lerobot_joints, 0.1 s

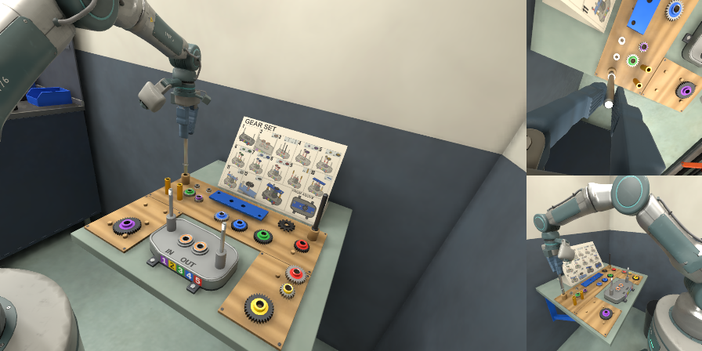R joints 8 42 68 0 70 -84, 695 -90 203, 0 0 -100, -97 24 0, 14. Torso joints 198. Base. Camera -104 -390 503, 89 0 -45, 8 -98 16
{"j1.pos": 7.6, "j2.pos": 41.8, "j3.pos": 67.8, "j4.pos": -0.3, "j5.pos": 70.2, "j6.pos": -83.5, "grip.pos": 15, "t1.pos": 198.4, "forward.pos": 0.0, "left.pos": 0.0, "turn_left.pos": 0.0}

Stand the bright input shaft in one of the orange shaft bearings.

{"j1.pos": 8.4, "j2.pos": 37.7, "j3.pos": 69.8, "j4.pos": -0.3, "j5.pos": 72.2, "j6.pos": -84.3, "grip.pos": 8, "t1.pos": 198.4, "forward.pos": 0.0, "left.pos": 0.0, "turn_left.pos": 0.0}
